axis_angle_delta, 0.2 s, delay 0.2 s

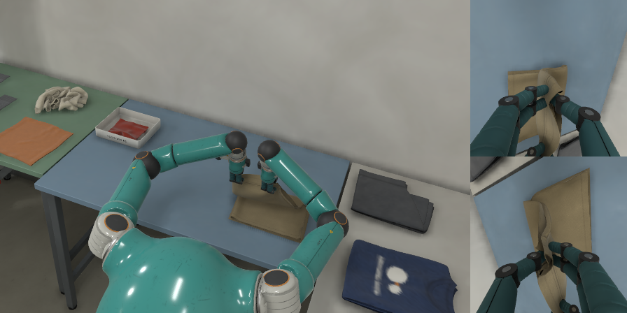R 626 -73 967, 42 -4 -90, -90 12 -43, 0, tips 0 -8 145, 12 8 147, -12 7 147. L 625 50 966, 42 1 -91, 91 4 42, 0, tips 0 8 146, 12 -8 147, -12 -8 147. Base. Camera -719 -323 2093, 77 23 -60, 35 -93 9

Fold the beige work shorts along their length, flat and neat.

right position: -1.6 0.0 -1.7; rotation: -0.14 -0.99 0.02 4.1; thumb: 0.0 1.4 -0.7; index: 0.0 -1.2 -0.6; middle: 0.0 -1.2 -0.5
left position: -1.5 0.0 -1.7; rotation: 0.06 -1.00 -0.01 3.9; thumb: 0.0 -1.7 -0.9; index: 0.0 1.3 -0.6; middle: 0.0 1.2 -0.6
base: 0.0 0.0 0.0
